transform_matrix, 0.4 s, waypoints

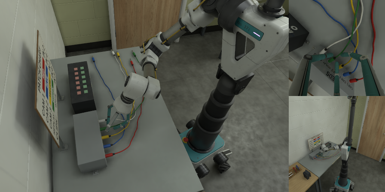R 574 -147 49, 40 -10 -91, -3 99 -12, 30, tips 0 -21 200, 19 11 199, -19 11 200. Base. Camera 736 369 920, -35 -53 -77, -86 51 4
matrix: -0.917 -0.030 0.397 0.574 -0.076 0.992 -0.102 -0.147 -0.391 -0.124 -0.912 0.049; gripper: 0.030; thumb: 0.000 -0.021 0.200; index: 0.019 0.011 0.199; middle: -0.019 0.011 0.200
base: 0.000 0.000 0.000

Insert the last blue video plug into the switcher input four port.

matrix: -0.842 0.379 0.383 0.533 0.301 0.920 -0.249 -0.250 -0.448 -0.094 -0.889 0.092; index: 0.018 0.011 0.200; middle: -0.019 0.010 0.200
